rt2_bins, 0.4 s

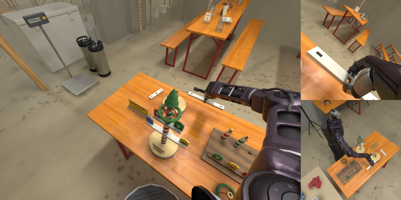R 530 -467 117, 0 0 -100, 67 -75 0, 20, tips 12 23 104, 20 56 105, 5 57 105, -9 36 47, -18 35 43. Base. Head -13 50. Camera 126 -22 703, 63 -15 -76, -23 -97 0

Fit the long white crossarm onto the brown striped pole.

0 161 177 169 128 128 128 237 128 128 128 128 128 128 128 128 128 128 128 128 128 128 128 128 128 128 128 128
